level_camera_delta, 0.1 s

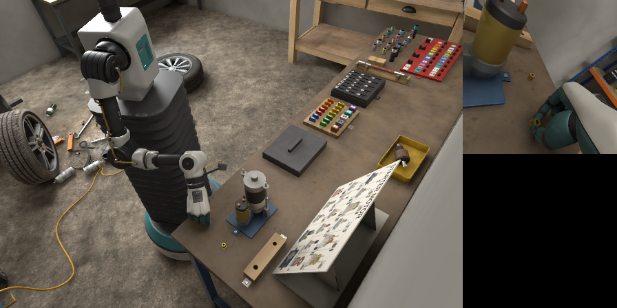R -179 953 564, 1 99 -12, 14 -12 -98, 1, tips 15 35 124, 16 57 125, 6 44 70, -10 40 62, -21 39 56. Base. Camera 970, -7 73 68, 100 10 0

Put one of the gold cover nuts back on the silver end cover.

R500500500500500500499t502514495i502487495m500500497r500500497l500500498
